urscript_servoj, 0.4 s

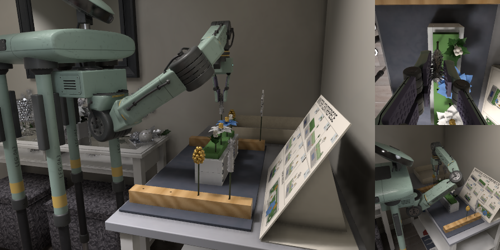R joints 7 117 -65 100 122 -107 4, 493 327 239, 0 1 -100, 99 16 1, 15. Torso joints 605. Base. Camera 899 -707 383, -46 86 -22, 88 47 -3
servoj([0.1303, 2.0361, -1.1324, 1.7409, 2.1257, -1.8698, 0.0677])
rq_move(223)
set_torso([0.605])
set_base([0.000, 0.000, 0.0000])

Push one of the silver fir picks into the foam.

servoj([0.1253, 2.0411, -1.1257, 1.7253, 2.1329, -1.8843, 0.0646])
rq_move(255)
